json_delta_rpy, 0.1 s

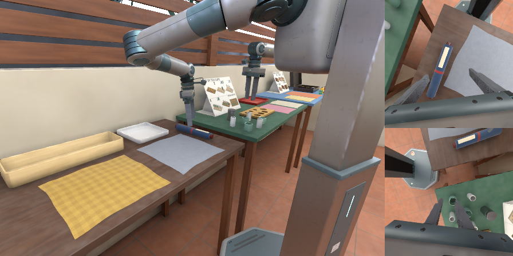R 454 -124 219, 0 0 -100, 100 0 0, 38. L 523 210 103, -7 -13 -99, -82 58 -2, 128. Base. Camera -407 723 430, 82 -46 -33, -47 -88 4

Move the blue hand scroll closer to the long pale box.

{"right": {"position": {"x": 0.0, "y": -0.4, "z": 0.0}}, "left": {"position": {"x": 5.1, "y": -5.3, "z": 1.3}, "rotation": {"roll": 0.9, "pitch": -1.0, "yaw": -4.6}}}
